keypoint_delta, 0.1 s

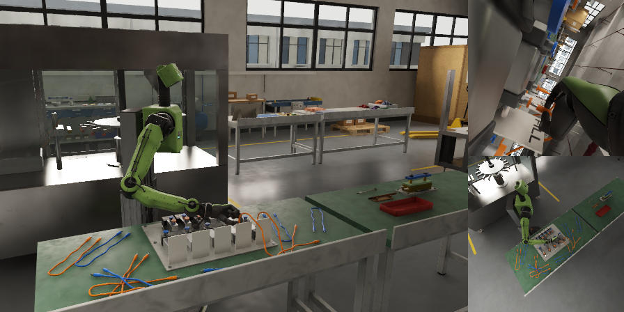R 36 672 1509, 78 20 -59, 61 -3 79, 0, tips 18 36 107, 20 55 109, 7 45 63, -10 44 55. Base. Camera 1629, 0 24 97, 100 -1 0

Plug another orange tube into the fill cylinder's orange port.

R500504501499500499499500499t502514492i502484489m500500500r500500499 B500500500
